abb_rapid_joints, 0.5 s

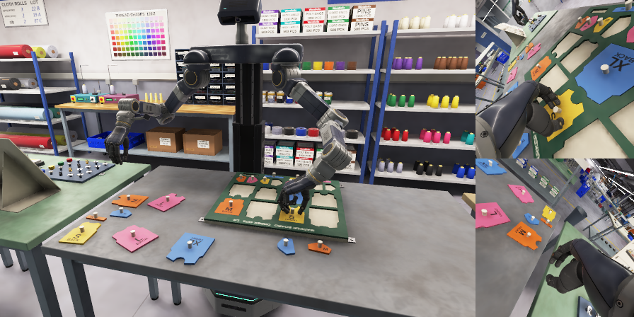R joints 98 51 -82 103 54 -67 -3, 432 -419 121, 0 -1 -100, 100 0 0, 22, tips 15 28 124, 23 65 125, 6 66 125, -10 40 66, -22 39 60. L joints 48 59 -72 46 94 -86 -104, 521 297 33, 4 -2 -100, 8 100 -2, 26, tips 15 -25 124, 24 -66 126, 6 -65 125, -10 -41 63, -21 -39 59. Torso joints 666. Base. Camera 1390 342 513, -91 -25 -33, -26 97 -1
T_ROB_R: MoveAbsJ [98.4,50.6,-82.5,103.3,53.7,-66.8,-3.0], vmax, fine, tool0;
T_ROB_R: g_MoveTo 22.3;
T_ROB_R: Set_thumb [15.0,28.3,124.1];
T_ROB_R: Set_index [23.4,65.4,125.2];
T_ROB_R: Set_middle [5.9,65.8,124.9];
T_ROB_R: Set_ring [-9.7,40.4,66.3];
T_ROB_R: Set_little [-21.5,38.9,59.9];
T_ROB_L: MoveAbsJ [47.9,59.2,-72.2,46.3,94.2,-85.8,-103.9], vmax, fine, tool0;
T_ROB_L: g_MoveTo 25.9;
T_ROB_L: Set_thumb [14.7,-24.7,123.9];
T_ROB_L: Set_index [23.7,-65.7,125.7];
T_ROB_L: Set_middle [5.8,-65.5,125.0];
T_ROB_L: Set_ring [-9.8,-40.5,63.3];
T_ROB_L: Set_little [-21.2,-38.9,58.8];
Set_torso [665.6];
Set_base [0.0,0.0,0.0];

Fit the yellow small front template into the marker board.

T_ROB_R: MoveAbsJ [98.4,50.6,-82.5,103.3,53.8,-66.8,-3.0], vmax, fine, tool0;
T_ROB_R: g_MoveTo 22.2;
T_ROB_R: Set_thumb [15.0,29.0,124.2];
T_ROB_R: Set_index [23.4,64.9,124.7];
T_ROB_R: Set_middle [5.9,66.4,125.0];
T_ROB_R: Set_ring [-10.2,40.4,66.2];
T_ROB_R: Set_little [-21.3,39.0,60.0];
T_ROB_L: MoveAbsJ [48.8,60.5,-73.6,47.8,95.8,-86.0,-102.6], vmax, fine, tool0;
T_ROB_L: g_MoveTo 17.1;
T_ROB_L: Set_thumb [14.6,-30.6,123.3];
T_ROB_L: Set_index [23.7,-63.5,124.8];
T_ROB_L: Set_middle [5.7,-64.9,124.2];
T_ROB_L: Set_ring [-9.9,-40.5,62.5];
T_ROB_L: Set_little [-21.2,-39.9,56.8];
Set_base [0.1,0.0,0.0];
